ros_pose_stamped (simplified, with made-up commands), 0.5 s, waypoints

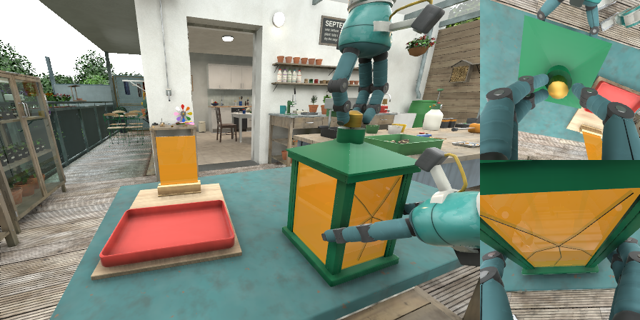R 542 0 86, 55 61 -58, 75 -66 1, 126, tips 0 -78 143, 12 73 146, -12 71 147. L 579 49 258, 0 1 -100, -87 49 0, 31, tips 0 25 146, 12 -23 147, -12 -23 146. Base. Head 29 16. Camera 190 45 278, 84 46 -28, 48 -88 0
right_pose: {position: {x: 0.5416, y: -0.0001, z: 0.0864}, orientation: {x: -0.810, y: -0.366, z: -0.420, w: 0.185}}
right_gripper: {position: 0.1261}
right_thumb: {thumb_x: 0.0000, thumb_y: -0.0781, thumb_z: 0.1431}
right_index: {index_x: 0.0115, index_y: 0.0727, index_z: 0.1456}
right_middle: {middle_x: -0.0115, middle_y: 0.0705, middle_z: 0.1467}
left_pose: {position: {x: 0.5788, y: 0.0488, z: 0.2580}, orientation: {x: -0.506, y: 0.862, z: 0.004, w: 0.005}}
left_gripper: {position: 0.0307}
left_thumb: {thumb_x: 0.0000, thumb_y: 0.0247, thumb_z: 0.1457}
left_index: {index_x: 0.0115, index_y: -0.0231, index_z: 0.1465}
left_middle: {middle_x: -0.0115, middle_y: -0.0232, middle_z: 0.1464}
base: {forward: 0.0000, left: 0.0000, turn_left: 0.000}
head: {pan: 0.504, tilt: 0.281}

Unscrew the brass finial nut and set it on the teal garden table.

right_pose: {position: {x: 0.5417, y: -0.0001, z: 0.0862}, orientation: {x: -0.810, y: -0.366, z: -0.420, w: 0.185}}
right_gripper: {position: 0.1175}
right_thumb: {thumb_x: 0.0000, thumb_y: -0.0677, thumb_z: 0.1469}
right_index: {index_x: 0.0115, index_y: 0.0648, index_z: 0.1485}
right_middle: {middle_x: -0.0115, middle_y: 0.0624, middle_z: 0.1495}
left_pose: {position: {x: 0.5788, y: 0.0491, z: 0.2581}, orientation: {x: -0.503, y: 0.864, z: 0.005, w: 0.005}}
left_gripper: {position: 0.0219}
left_thumb: {thumb_x: 0.0000, thumb_y: 0.0197, thumb_z: 0.1457}
left_index: {index_x: 0.0115, index_y: -0.0181, index_z: 0.1465}
left_middle: {middle_x: -0.0115, middle_y: -0.0192, middle_z: 0.1464}
base: {forward: -0.0001, left: -0.0002, turn_left: 0.000}
